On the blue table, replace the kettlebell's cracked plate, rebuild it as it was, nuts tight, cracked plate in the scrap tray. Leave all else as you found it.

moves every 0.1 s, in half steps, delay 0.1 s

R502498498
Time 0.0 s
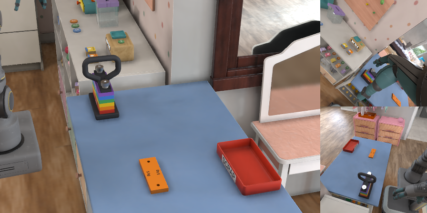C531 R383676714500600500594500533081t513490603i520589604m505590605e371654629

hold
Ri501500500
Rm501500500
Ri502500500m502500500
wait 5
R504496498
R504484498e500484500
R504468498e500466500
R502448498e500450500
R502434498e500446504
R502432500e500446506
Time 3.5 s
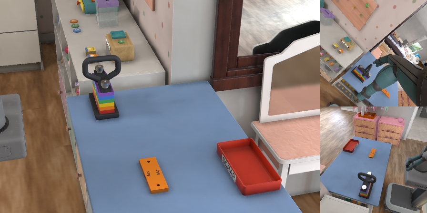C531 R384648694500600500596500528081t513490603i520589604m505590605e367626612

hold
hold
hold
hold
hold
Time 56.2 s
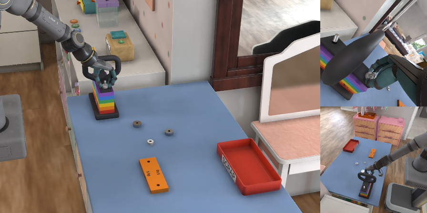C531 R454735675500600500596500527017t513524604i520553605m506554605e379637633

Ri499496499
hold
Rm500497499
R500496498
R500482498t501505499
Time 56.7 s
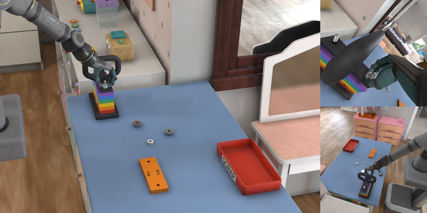C531 R454735675500600500596500527017t513524604i520553605m506553605e379637633

R500466498
R502452498t501506499
R504446496
R513458489
R527478480
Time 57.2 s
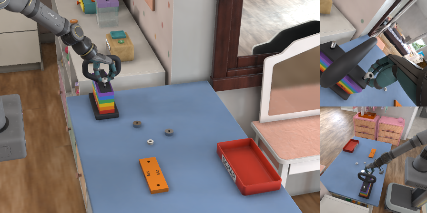C531 R454727675500600500596500527017t513524604i520553605m506553605e378634629

R549510462i499496499
R568538447
R585558433t501507498
R595568427
R597572425
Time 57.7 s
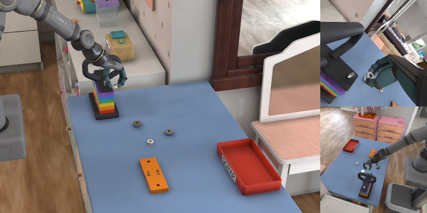C531 R465732666500600500596500527016t513524604i520553605m506553605e386635627

R597574425
R597574425
R595576425
R583588434
R568598445
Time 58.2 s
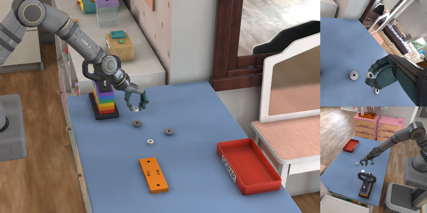C531 R485747651500600500596500527016t513524604i520553605m506553605e406644623

R545594462
R526580478
R511558489
R504538496t500505499
R500520498t500502500i500499500m500499500
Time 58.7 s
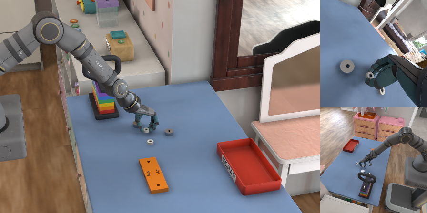C531 R493764645500600500596500527016t513524604i520553605m506553605e418657621

Rt500499500i500501500m500501500
Rt500499500i500502500m500502500
Rt500498500i500502500m500502500
Rt500498500i500503500m500503500
Rt500495500i500506500m500505500
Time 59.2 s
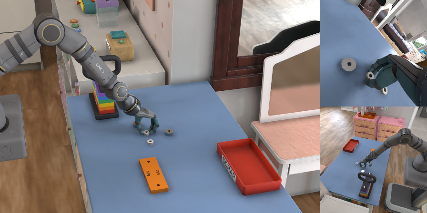C531 R493766645500600500596500527021t513522604i520555606m506555605e419659622

Rt500496500i500506500m500505500
hold
hold
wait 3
R502478500
R502452500
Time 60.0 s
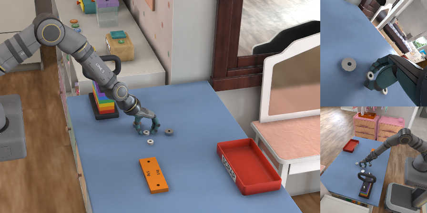C531 R492766645500600500596500527031t512518604i520561606m506561605e419659622

R500416500
R498388500500498502500
R492372505500492502500
R485368515498484504500t500497500i500502499m500503500
R474386526498472504500t500494500i500505499m500506500
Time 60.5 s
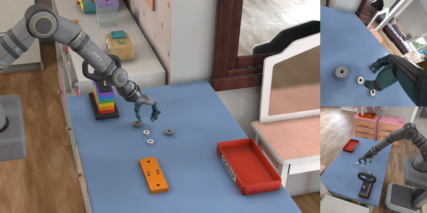C531 R492750646500600500596500528031t512518604i520561606m506561605e414649616

R467408537498462506500i500505500
R459432541496456506500
R457446545497452508500
R455454547497452508500
R455456547497450508500
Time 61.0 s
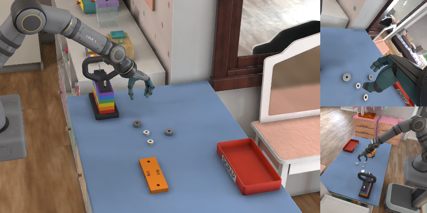C531 R485731653497600497586504550042t512512604i520566605m506566605e410641604

R455458547496450506500
R456458549494450506500
R456458549494452506500
R456458549494452506500
R453458548494452504500
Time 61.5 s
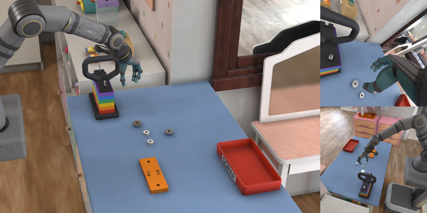C531 R476723663494599492563510577042t512512604i520566605m506567605e410640598

R453458548494452504500
R453458548492452505500
R454458550492452505500
R453460548492452503500
R453460548492452503500
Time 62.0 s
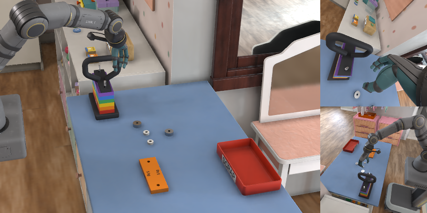C531 R467714672495599485534516593042t512512604i520566605m506567605e412642599

R453458548492452503500
R453458548492450503500
R453458548492452501500
R453460546492452501500
R457468543494456500500
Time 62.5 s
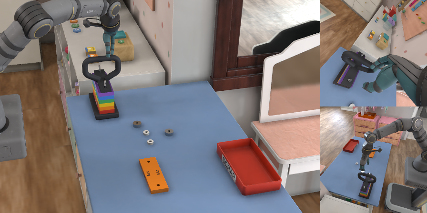C531 R457706682500598478500522598042t512512604i520566605m506567605e414644604

R461482539494460500500
R472508528496470498500
R481530517498480498500
R490532507
R496522502
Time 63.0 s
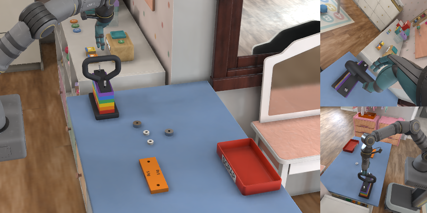C531 R450704690507597475476526594042t512512604i520566605m506567605e415647611

R500508500500500500500
hold
hold
hold
R502516498t500505500i500495500m500495500
R502534498i500498500m499498500e512512495
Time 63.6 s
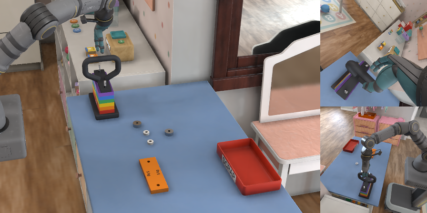C531 R450707690507597475474526593042t512512604i520566605m506567605e415648611

R500552498t500502500i500498500
R500556498t500501500i500498500m500499500
R500542498t501507499i500495499m500496499
R500524498t500501500i500499500m500499500
Rt500506499i500497499m500497499
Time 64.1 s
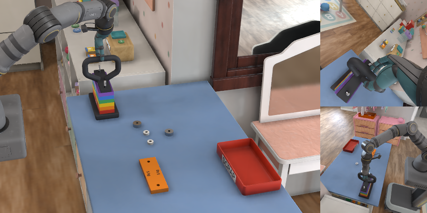C531 R450715690507597475474526593033t513517604i520562605m505563605e418651611

Rt500498501i500501501m500500501
hold
Rt500502501i500496501m500496501
Rt500505500i500494500m500495500
Rt500506500i500493500m500494500
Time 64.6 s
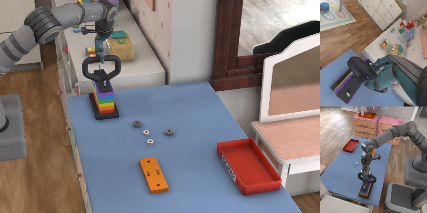C531 R450717690507597475474526593028t513519605i520559606m505560606e418651611

Rt500505500i500493500m500494500
Rt500504500i500493500m500495500
Rt500505500i500498499m500499500
Rt500503499i499495498m500498499
Rt500509497i499493497m500495497
Rt501514495i498490497m500492497
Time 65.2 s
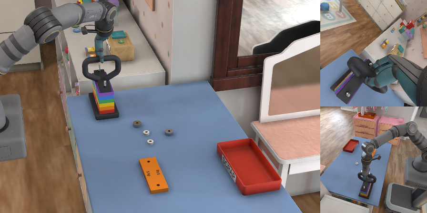C531 R450717690507597475474526593017t513525605i520554606m505555606e418651611

Rt501514495i498489497
R500494498
R500488498m499493497
R500482498
R500476498
R500478498
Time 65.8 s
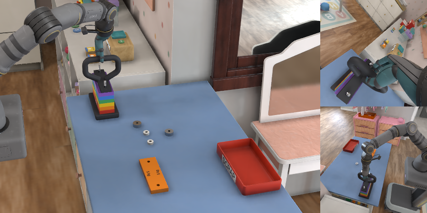C531 R450716690507597475474526593015t513526604i520553606m505553605e418651611

hold
hold
R500488500
hold
hold
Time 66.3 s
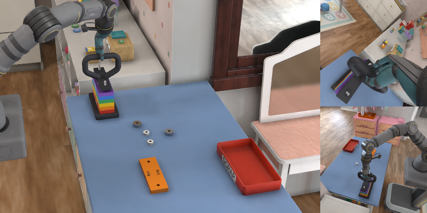C531 R450714690507597475474526593015t513526604i520552606m505553605e417650611

R500484498
R500476498
R500464498
R498458498
R500452496
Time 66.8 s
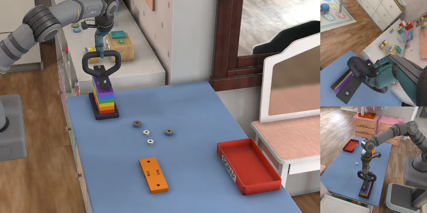C531 R450711690507597475474526593015t513526604i520552606m505553605e417649611

R501448492500502500500
R508454469500508500500
R516464441500518500500
R525476404500530500500
R533484379500538500500
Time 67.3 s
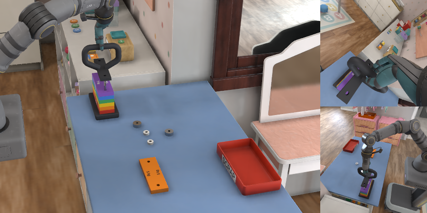C531 R451703687506597475478526594014t513526604i520552606m505553605e414646608

R536490363500542500500
R537496357500544500500e448458420
R537504357500544500500
R538514361500544500500
R533544379500538500500
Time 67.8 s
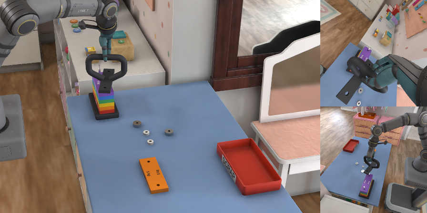C531 R458702660499597475505525597014t513526604i520552606m505553605e405637592

R525574404500530500500
R516608441
R508628469
R501638490500502500500
R500638496
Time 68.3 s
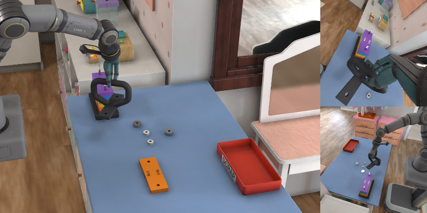C531 R462718642494597476524525594014t512526604i520552606m505553605e404637585

R498618498
R498594500
R498562500
R498542500t502510497i499493498m500495498
Rt501503499i500498499m500498499
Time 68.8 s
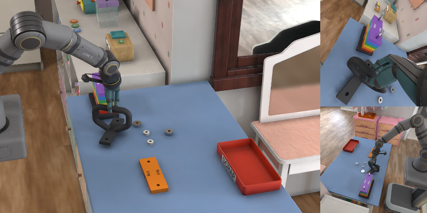C531 R462742642494597476524525594015t512526604i520552606m505553605e414645585

Rt500499500i500501500m500501500
R500500500m500502500
Rt500499500i500502500m500502500
Rt500498500i500502500m500503500
Rt500494500i500507500m500505500
Rt500491500i500509499m500507500
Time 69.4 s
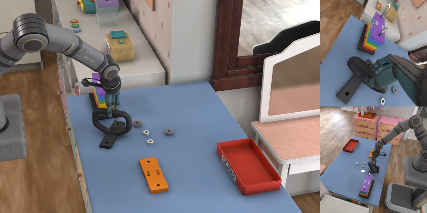C531 R462745642494597476524525594020t513523604i520555606m505556605e415646586

Rt500494500i500507499m500505500
Ri500503500
hold
hold
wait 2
R500478500
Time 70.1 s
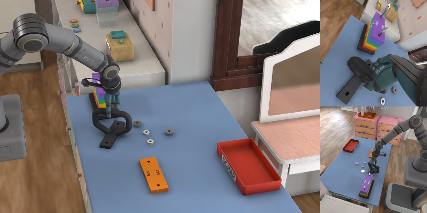C531 R462745642494597476524525594034t513516604i520563606m505562605e415646586

R500458500500502500500
R499434510502508500500
R496428520504516500500t500498500i500502499m500502500
R491440539506524498500t500492500i500507499m500508500
R486462553508534497500t500487500i500513500m500513500
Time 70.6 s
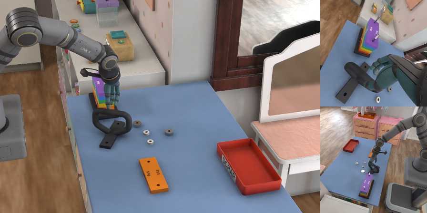C531 R462735644493597477529524593036t512515604i520564605m505564605e411642586

R483482565510540495500t500485500i500515500m500515500
R481494570510544495500
R481500572510546495500
R481502572510546495500
R481502572510546493500
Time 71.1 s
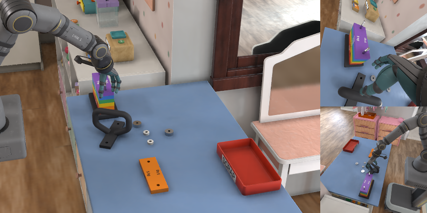C531 R458732657490598485555518582068t512499604i520580605m505580605e405636596

R481502572509546491500
R481500572507548491500
R479500572507548491500
R480500574507546491500
R480500574507546489500
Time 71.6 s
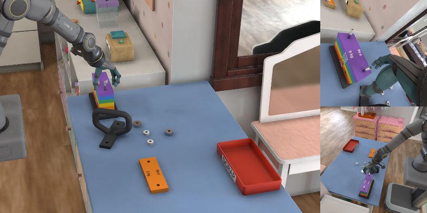C531 R454733672492599493579511560069t512499604i520580605m505580605e397634613

R480500574507546489500
R479498572505546488500
R483496563505540488500
R486496553503532490500
R490498533504520494500
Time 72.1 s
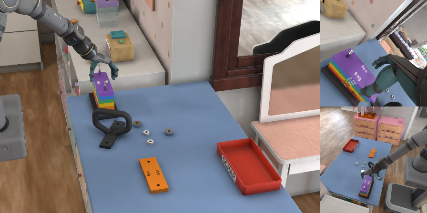C531 R450733687498600499594502533069t512499604i520580605m505580605e385637631

R495500516502512498500
hold
hold
hold
R502512500t500502500i500498500m500498500
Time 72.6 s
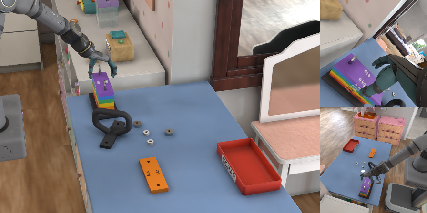C531 R450733690500600500596500526069t512499604i520580605m505580605e381639635

R502526500t500507501i500496501m500497500
R502540500t500502500i500498500m500498500
R500544498
R500534498
R500522498
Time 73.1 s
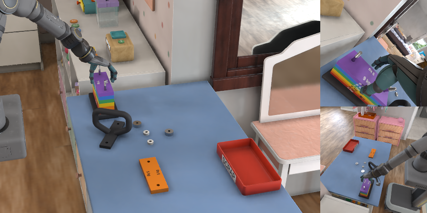C531 R450739690500600500596500526063t512502604i520577605m505578605e382642638

hold
hold
hold
Rt500504500i500496500m500497500
Rt500506500i500494500m500495500
Rt500506500i500494500m500495500
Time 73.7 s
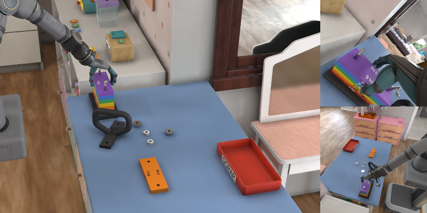C531 R449741690500600500596500526060t512503604i520575605m505576605e381643640

Rt500506500i500499500m500495500
Rt500505500m500495500
Rt501509500i499495500m500496499
Rt502528495i499484499m500487497
Rt504545486i498476497m500478494
Rt505549481i498474495m499475493
Rt505550479i498472494m499474492
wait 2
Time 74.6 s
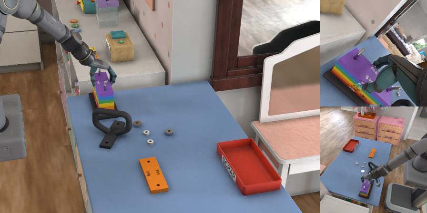C531 R449741690500600500596500526049t512509605i520571605m505571605e381643640

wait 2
R502490498
R502482498
R502474498
R502466498502498498500
R500470498
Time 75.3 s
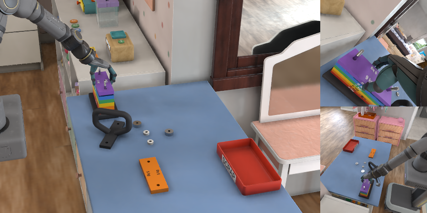C531 R450740690499600500596501527049t512509605i521571605m505571605e382643639

R500474500
hold
hold
R500490498
hold
R500488498498500500500
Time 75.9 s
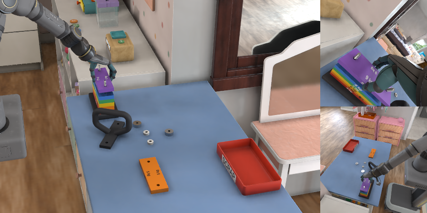C531 R450737690500600500596500527049t512509605i521571605m505571605e381641637

R500482498
R500476498498502500500
R500468498
R500464498
R502462498
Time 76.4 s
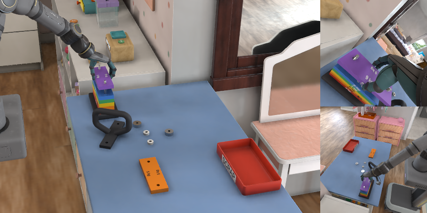C531 R449734690500600499596500526049t512509605i521571605m505571605e381640636

R502468498
hold
R500486498
hold
hold
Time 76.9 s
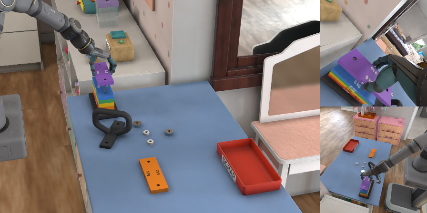C531 R450730690500600499597500526049t512509605i521571605m505571605e381638634

hold
R500484498
R500472498
R500460498
R504452498
R517454493
